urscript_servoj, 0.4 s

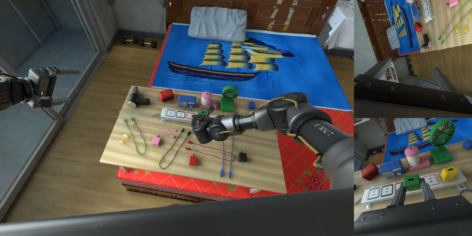R joints 57 19 -118 78 0 -69 -53, 607 -187 870, 78 -20 -59, -27 -96 -3, 37. L joints 70 71 -79 117 -33 -14 -16, 573 328 1172, 66 -43 -62, -35 55 -76, 110. Torso joints 929. Base. Head -5 57. Camera 120 -6 1612, 55 -5 -84, -9 -100 0
servoj([1.0004, 0.3396, -2.0606, 1.3595, 0.0068, -1.2047, -0.9236]) # right
rq_move(169) # right
servoj([1.2300, 1.2451, -1.3863, 2.0396, -0.5731, -0.2499, -0.2800]) # left
rq_move(0) # left
set_torso([0.929])
set_base([0.000, 0.000, 0.0000])
set_head([-0.0915, 0.9910])

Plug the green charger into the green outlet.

servoj([1.0002, 0.3252, -2.0683, 1.3306, -0.0056, -1.1936, -0.9366]) # right
rq_move(194) # right
set_base([0.000, 0.000, 0.0002])
